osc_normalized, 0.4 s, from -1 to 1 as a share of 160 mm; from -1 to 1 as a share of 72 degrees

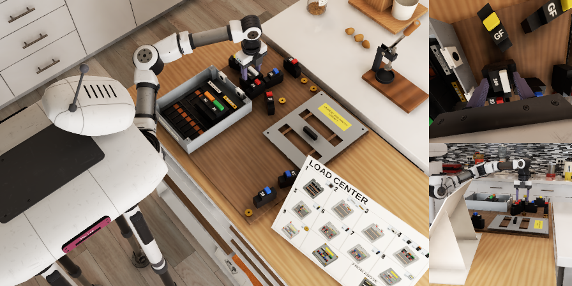R 778 102 82, 0 0 -100, 100 -1 0, 54. Base. Camera -8 -806 1476, 30 45 -84, 78 -62 -6

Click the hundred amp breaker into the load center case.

[-0.003, 0.004, -0.040, 0.000, 0.000, 0.000, 0.75, 0.000, 0.000, 0.000]
